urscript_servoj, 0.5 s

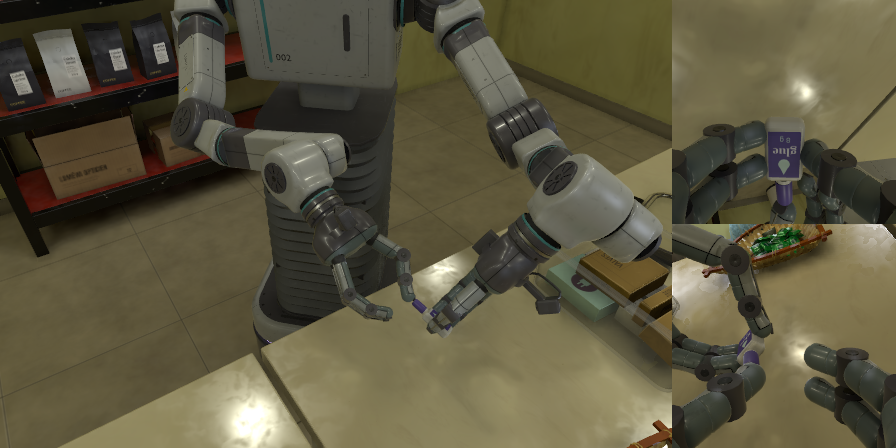R joints 60 -9 -56 72 32 -46 114, 709 262 89, 50 72 -48, 70 -66 -26, 23, tips 0 -20 145, 12 20 147, -12 20 147. L joints 62 32 -12 56 -113 98 -27, 718 328 78, 19 -56 -80, 86 -29 41, 18, tips 0 18 145, 12 -18 146, -12 -17 146. Torso joints 210. Camera 1200 300 610, -76 -18 -62, -22 98 -2
servoj([1.0556, -0.1561, -0.9805, 1.2578, 0.5545, -0.8050, 1.9909]) # right
rq_move(208) # right
set_thumb([0.000, -0.020, 0.145]) # right
set_index([0.012, 0.020, 0.147]) # right
set_middle([-0.012, 0.020, 0.147]) # right
servoj([1.0746, 0.5666, -0.2077, 0.9701, -1.9756, 1.7081, -0.4657]) # left
rq_move(218) # left
set_thumb([0.000, 0.018, 0.145]) # left
set_index([0.012, -0.018, 0.146]) # left
set_middle([-0.012, -0.017, 0.146]) # left
set_torso([0.210])

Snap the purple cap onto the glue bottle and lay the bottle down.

servoj([0.9910, -0.0170, -0.9497, 1.5412, 0.5355, -0.9428, 2.0439]) # right
rq_move(181) # right
set_thumb([0.000, -0.027, 0.146]) # right
set_index([0.012, 0.023, 0.147]) # right
set_middle([-0.012, 0.023, 0.147]) # right
servoj([1.0859, 0.5622, -0.2255, 0.9734, -1.9798, 1.7233, -0.4858]) # left
rq_move(248) # left
set_thumb([0.000, -0.002, 0.136]) # left
set_index([0.012, -0.003, 0.140]) # left
set_middle([-0.012, -0.003, 0.140]) # left
